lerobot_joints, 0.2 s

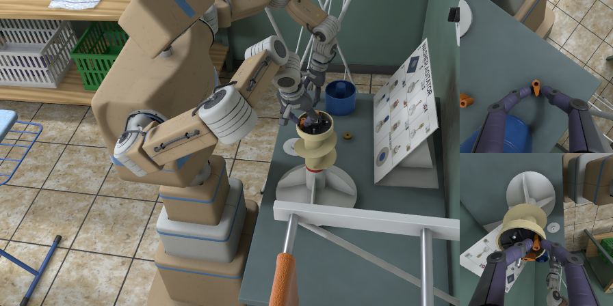R joints 125 10 -96 98 -66 28 23, 371 -14 347, 8 29 -95, -96 28 0, 11, tips 0 -14 146, 0 14 147. L joints 87 51 -123 75 -61 22 63, 324 427 22, -24 -19 -95, -62 78 0, 17, tips 0 17 146, 0 -17 147. Torso joints 492. Base. Camera 542 -1032 1325, -25 65 -72, 97 23 -13
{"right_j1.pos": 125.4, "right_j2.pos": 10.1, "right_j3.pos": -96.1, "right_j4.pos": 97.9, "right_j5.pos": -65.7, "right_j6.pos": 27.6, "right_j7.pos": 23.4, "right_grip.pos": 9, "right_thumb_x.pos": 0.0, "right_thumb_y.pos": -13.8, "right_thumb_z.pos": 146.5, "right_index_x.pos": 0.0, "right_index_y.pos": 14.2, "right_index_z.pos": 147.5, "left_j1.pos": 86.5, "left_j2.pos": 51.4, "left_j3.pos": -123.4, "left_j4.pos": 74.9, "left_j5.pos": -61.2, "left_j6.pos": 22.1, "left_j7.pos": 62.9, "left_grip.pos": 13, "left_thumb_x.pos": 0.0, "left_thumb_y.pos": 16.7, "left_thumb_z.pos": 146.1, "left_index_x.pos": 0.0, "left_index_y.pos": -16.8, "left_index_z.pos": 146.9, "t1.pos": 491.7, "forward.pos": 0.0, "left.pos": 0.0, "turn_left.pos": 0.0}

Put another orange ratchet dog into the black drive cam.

{"right_j1.pos": 125.4, "right_j2.pos": 10.1, "right_j3.pos": -96.1, "right_j4.pos": 97.8, "right_j5.pos": -65.6, "right_j6.pos": 27.6, "right_j7.pos": 23.4, "right_grip.pos": 12, "right_thumb_x.pos": 0.0, "right_thumb_y.pos": -16.0, "right_thumb_z.pos": 146.1, "right_index_x.pos": 0.0, "right_index_y.pos": 15.3, "right_index_z.pos": 146.5, "left_j1.pos": 86.0, "left_j2.pos": 51.3, "left_j3.pos": -123.4, "left_j4.pos": 74.6, "left_j5.pos": -60.8, "left_j6.pos": 22.0, "left_j7.pos": 62.9, "left_grip.pos": 6, "left_thumb_x.pos": 0.0, "left_thumb_y.pos": 11.8, "left_thumb_z.pos": 146.1, "left_index_x.pos": 0.0, "left_index_y.pos": -10.9, "left_index_z.pos": 146.9, "t1.pos": 491.7, "forward.pos": 0.0, "left.pos": 0.0, "turn_left.pos": 0.0}
